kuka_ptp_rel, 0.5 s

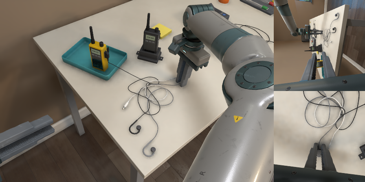R joints -57 115 31 55 118 -75 68, 557 -763 12, 0 0 -100, 100 4 0, 13. L joints 67 6 -72 117 34 -49 138, 494 -300 157, 27 -93 -26, -23 20 -95, 18. Torso joints 522. Camera 169 -341 605, 55 -33 -77, -49 -87 3

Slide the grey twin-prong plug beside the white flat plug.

R: PTP_REL {A1 0.51, A2 -1.30, A3 0.76, A4 -0.27, A5 -1.22, A6 -1.05, A7 -10.95}
R: GRIP(0.0)
